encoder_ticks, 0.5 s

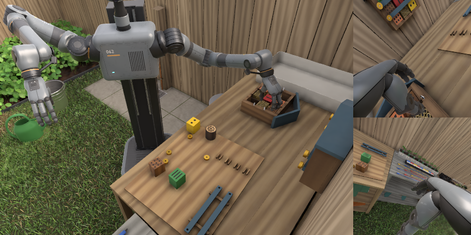R joints 51 126 -33 143 109 -46 28, 451 -260 324, 0 1 -100, 94 34 0, 96, tips 17 -13 122, 29 106 123, 6 107 125, -18 107 121. L joints -34 37 55 115 56 -76 -2, 257 672 127, 0 0 -100, -89 -47 0, 66, tips 17 -5 124, 27 -88 125, 6 -88 125, -13 -40 66. Torso joints 631. Base. Camera 1196 232 946, -73 -1 -68, 3 100 -5
2628,3478,1668,3676,3283,1521,2370,96,17,-13,122,29,106,123,6,107,125,-18,107,121,1657,2464,2672,3358,2691,1181,2022,66,17,-5,124,27,-88,125,6,-88,125,-13,-40,66,631,0,0,2048

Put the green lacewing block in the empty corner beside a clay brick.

2628,3478,1668,3676,3283,1521,2370,96,17,-13,122,29,106,124,6,107,125,-18,107,121,1685,2470,2560,3480,2703,1165,2021,67,17,-5,124,28,-88,125,6,-88,125,-13,-40,66,631,0,0,2048
